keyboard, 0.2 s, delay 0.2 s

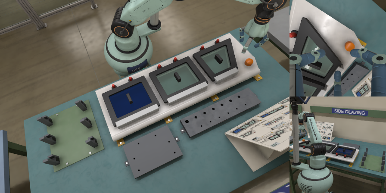R 433 708 632, 1 100 0, 41 -1 -91, 65, tips 0 -40 142, 35 21 143, -35 20 142. Base. Camera 866, -10 88 47, 99 11 0

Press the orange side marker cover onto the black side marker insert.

> a8 r8 w7 x1
